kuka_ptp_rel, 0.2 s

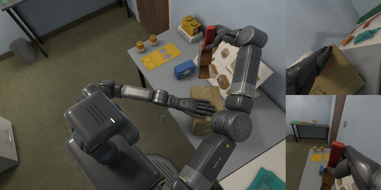R joints 92 -4 -48 32 91 -73 -9, 602 113 442, -25 43 -87, 66 73 17, 16, tips 17 30 124, 19 62 126, 3 60 125, -13 57 121, -28 56 109. L joints 35 37 -60 114 35 -34 14, 423 -9 143, 27 -37 -89, -52 72 -46, 28, tips 51 -105 74, 27 -144 96, 5 -153 102, -18 -145 98, -40 -123 85. Torso joints 358. Base. Camera 36 -223 1123, 25 45 -86, 73 -67 -14

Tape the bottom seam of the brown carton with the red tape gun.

R: PTP_REL {A1 -0.31, A2 0.27, A3 -0.14, A4 0.91, A5 -0.23, A6 0.14, A7 0.36}
R: GRIP(0.6)
R: SET_thumb({thumb_x -1.5, thumb_y -0.1, thumb_z 0.9})
L: GRIP(27.1)
L: SET_thumb({thumb_x -1.1, thumb_y 0.1, thumb_z 0.0})
L: SET_middle({middle_x -0.4, middle_y 0.9, middle_z 1.4})
L: SET_ring({ring_x -0.1, ring_y -1.1, ring_z -2.1})
